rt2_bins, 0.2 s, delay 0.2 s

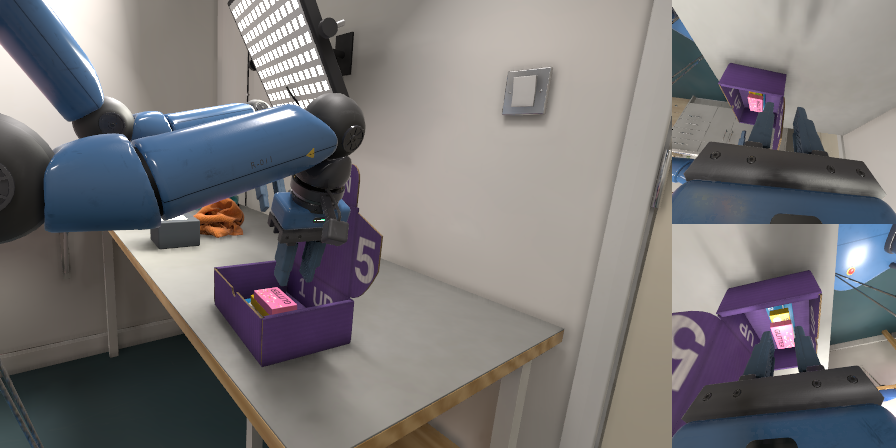R 490 -97 123, 1 37 -93, -100 2 0, 30. L 583 194 172, -2 -53 -85, 100 -1 -2, 29. Base. Camera 239 -578 311, 54 82 -20, 84 -54 7

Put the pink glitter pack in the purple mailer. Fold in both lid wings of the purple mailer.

0 141 99 136 137 124 124 172 128 128 128 128 128 128 175 128 128 128
